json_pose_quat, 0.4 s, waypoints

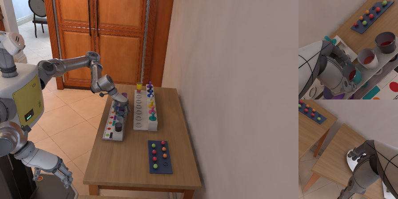R 406 -388 226, 0 0 -100, 100 0 0, 104, tips 9 -10 133, 25 112 135, 7 113 135, -11 113 131. L 551 246 91, 0 0 -100, -99 13 0, 38, tips 14 -21 134, 26 -76 136, 7 -75 135, -11 -47 60. Base. Camera 728 -884 908, 0 86 -52, 99 6 10
{"right": {"position": [0.406, -0.388, 0.226], "rotation": [0.002, -0.707, -0.707, 0.000], "gripper": 0.104, "thumb": [0.009, -0.010, 0.133], "index": [0.025, 0.112, 0.135], "middle": [0.007, 0.113, 0.135], "ring": [-0.011, 0.113, 0.131]}, "left": {"position": [0.551, 0.246, 0.091], "rotation": [0.001, 0.659, -0.752, -0.001], "gripper": 0.038, "thumb": [0.014, -0.021, 0.134], "index": [0.026, -0.076, 0.136], "middle": [0.007, -0.075, 0.135], "ring": [-0.011, -0.047, 0.060]}, "base": [0.000, 0.000, 0.000]}

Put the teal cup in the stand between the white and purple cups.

{"right": {"rotation": [0.001, -0.707, -0.707, 0.000]}, "left": {"rotation": [-0.002, 0.659, -0.753, -0.002], "gripper": 0.050, "thumb": [0.013, -0.015, 0.134], "index": [0.026, -0.084, 0.136], "middle": [0.007, -0.084, 0.135], "ring": [-0.011, -0.046, 0.063]}, "base": [0.000, -0.001, -0.001]}
